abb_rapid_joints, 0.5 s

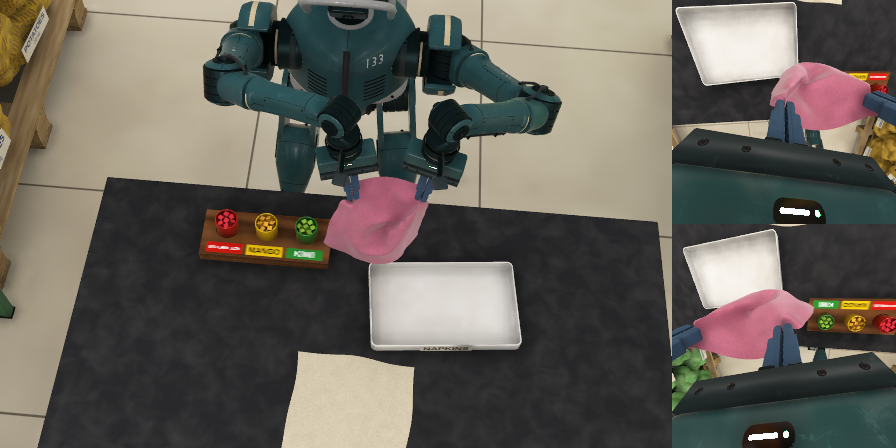R joints 124 4 -88 60 -65 98 49, 484 39 300, 15 15 -98, 22 -97 -11, 2. L joints 117 36 -76 81 -72 110 40, 478 176 305, 14 -14 -98, -21 -97 11, 2. Torso joints 268. Base. Camera 1431 78 1812, -50 -4 -87, -9 100 1
T_ROB_R: MoveAbsJ [123.8,3.6,-88.3,60.4,-64.9,97.8,49.0], vmax, fine, tool0;
T_ROB_R: g_MoveTo 1.8;
T_ROB_L: MoveAbsJ [116.6,36.3,-75.7,80.7,-72.3,110.4,40.2], vmax, fine, tool0;
T_ROB_L: g_MoveTo 1.9;
Set_torso [267.7];
Set_base [0.0,0.0,0.0];

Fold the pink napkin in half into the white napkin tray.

T_ROB_R: MoveAbsJ [123.9,3.7,-88.3,60.5,-64.9,97.8,49.0], vmax, fine, tool0;
T_ROB_R: g_MoveTo 0.0;
T_ROB_L: MoveAbsJ [116.6,36.3,-75.6,80.7,-72.3,110.3,40.3], vmax, fine, tool0;
T_ROB_L: g_MoveTo 0.0;
Set_base [5.4,64.8,4.6];
